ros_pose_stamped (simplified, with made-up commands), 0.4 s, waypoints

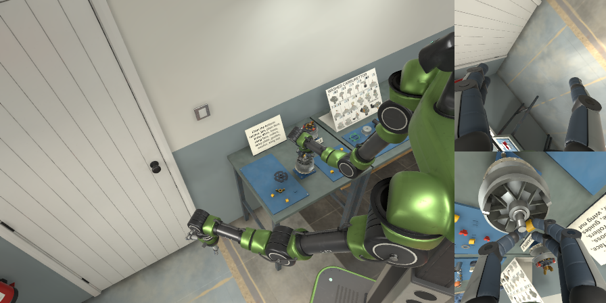R 451 -525 945, 16 -37 -91, 98 -5 19, 6, tips 0 -13 146, 12 12 147, -12 8 145. L 727 220 1018, 48 0 -88, -88 0 -48, 126, tips 0 75 145, 12 -74 147, -12 -74 147. Base. Camera 211 614 2184, 40 -58 -71, -89 -43 -15
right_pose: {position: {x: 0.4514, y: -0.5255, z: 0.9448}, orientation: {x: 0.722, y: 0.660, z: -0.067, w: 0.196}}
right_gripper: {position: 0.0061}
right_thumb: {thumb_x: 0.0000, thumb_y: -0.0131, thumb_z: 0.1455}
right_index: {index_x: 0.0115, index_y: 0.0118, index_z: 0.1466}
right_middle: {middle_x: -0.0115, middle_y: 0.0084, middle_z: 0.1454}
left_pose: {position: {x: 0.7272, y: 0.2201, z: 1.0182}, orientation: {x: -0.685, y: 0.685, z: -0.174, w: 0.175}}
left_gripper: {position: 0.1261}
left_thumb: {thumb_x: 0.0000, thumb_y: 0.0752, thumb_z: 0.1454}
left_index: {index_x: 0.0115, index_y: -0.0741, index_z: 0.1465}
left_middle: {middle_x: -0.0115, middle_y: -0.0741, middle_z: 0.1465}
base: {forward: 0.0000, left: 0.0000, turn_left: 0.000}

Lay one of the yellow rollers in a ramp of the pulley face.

right_pose: {position: {x: 0.4509, y: -0.5252, z: 0.9412}, orientation: {x: 0.722, y: 0.660, z: -0.065, w: 0.199}}
right_gripper: {position: 0.0000}
right_thumb: {thumb_x: 0.0000, thumb_y: -0.0102, thumb_z: 0.1447}
right_index: {index_x: 0.0115, index_y: 0.0086, index_z: 0.1452}
right_middle: {middle_x: -0.0115, middle_y: 0.0086, middle_z: 0.1455}
left_pose: {position: {x: 0.7270, y: 0.2203, z: 1.0183}, orientation: {x: -0.685, y: 0.685, z: -0.174, w: 0.175}}
base: {forward: 0.0000, left: -0.0001, turn_left: 0.000}
